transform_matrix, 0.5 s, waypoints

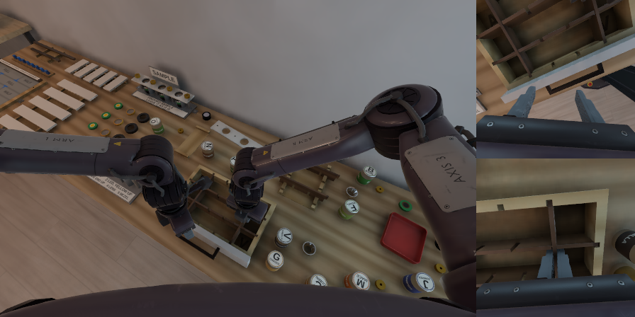R 388 -25 42, 1 0 -100, -50 -87 0, 5. L 339 150 131, 0 0 -100, -87 -50 0, 66. Base. Head 0 55. Camera 129 1 747, 57 0 -82, 0 -100 0
right matrix: 0.867 -0.498 0.008 0.388 -0.497 -0.867 -0.004 -0.025 0.009 -0.001 -1.000 0.042; gripper: 0.005
left matrix: 0.501 -0.865 0.000 0.339 -0.865 -0.501 0.003 0.150 -0.002 -0.001 -1.000 0.131; gripper: 0.066
base: 0.000 0.000 0.000
head: -0.003 0.958

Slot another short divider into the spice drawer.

right matrix: 0.868 -0.497 0.009 0.388 -0.497 -0.868 -0.004 -0.025 0.009 -0.001 -1.000 0.041; gripper: 0.016
left matrix: 0.501 -0.865 0.000 0.338 -0.865 -0.501 0.003 0.150 -0.002 -0.002 -1.000 0.132
head: -0.004 0.956
